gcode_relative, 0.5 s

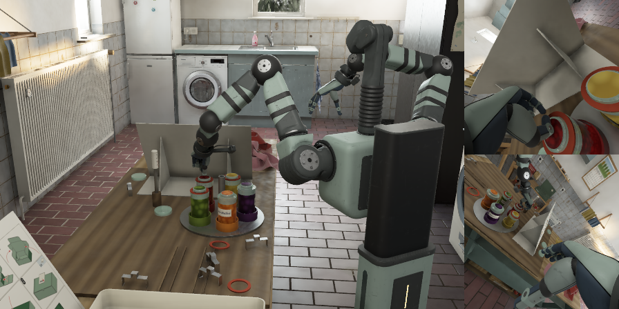R 353 -59 333, 0 0 -100, 63 78 -1, 81, tips 13 -10 103, 18 89 104, 3 90 105, -11 90 102. L 436 371 138, 8 1 -100, -99 12 -8, 0, tips 14 -29 91, 16 -45 92, 5 -38 53, -8 -36 47. Base. Camera -1021 919 720, 87 -39 -31, -41 -91 0

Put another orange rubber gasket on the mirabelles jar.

T2 G91 G1 X0.0 Y0.0 Z0.0 A0.0 B0.0 C0.0 S12.1
T2 M100 (thumb) -0.2 6.0 -1.0
T2 M100 (index) -1.3 -10.4 0.1
T2 M100 (middle) 0.0 1.5 7.5
T2 M100 (ring) 0.0 1.9 7.3
